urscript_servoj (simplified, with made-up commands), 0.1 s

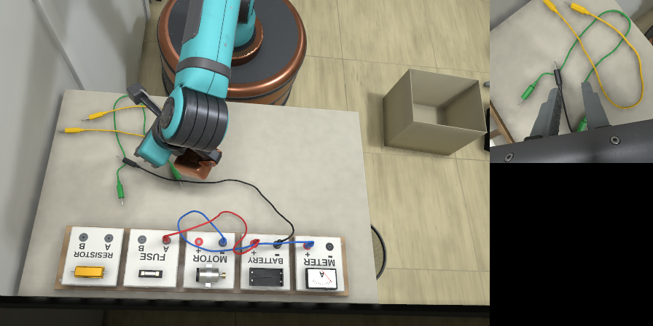R joints -15 12 95 -28 83 -67, 743 72 98, -2 -49 -87, -100 4 0, 26. Camera 983 293 789, -38 -3 -92, -37 92 12
servoj([-0.2572, 0.2121, 1.6513, -0.4869, 1.4533, -1.1715])
rq_move(194)

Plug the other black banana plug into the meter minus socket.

servoj([-0.2335, 0.2508, 1.6724, -0.4981, 1.3858, -1.1703])
